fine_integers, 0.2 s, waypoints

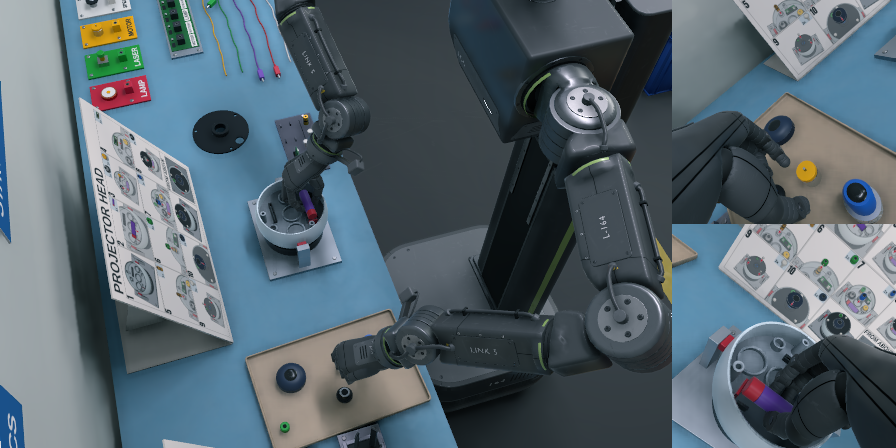R 432 6 86, -8 9 -99, 100 1 -8, 13, tips 12 25 104, 20 50 105, 5 51 105, -9 36 47, -18 35 43. L 435 321 58, -4 -17 -98, -99 17 1, 19, tips 12 -17 104, 13 -61 106, 5 -36 63, -8 -34 56, -18 -33 50. Base. Camera 598 774 1202, -15 -53 -83, -96 28 0
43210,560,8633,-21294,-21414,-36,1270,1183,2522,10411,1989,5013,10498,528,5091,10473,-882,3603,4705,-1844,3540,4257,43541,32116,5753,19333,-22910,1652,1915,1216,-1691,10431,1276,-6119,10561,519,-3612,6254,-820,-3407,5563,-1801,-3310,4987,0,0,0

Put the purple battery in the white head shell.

43113,432,8465,-21532,-21617,428,0,1339,3880,10002,1867,4332,10281,492,4515,10207,-900,3627,4701,-1815,3541,4253,44468,31240,5795,19262,-23028,1748,1913,1305,-1643,10435,1238,-6050,10501,581,-3648,6214,-826,-3433,5531,-1820,-3326,5000,-5,-3,1
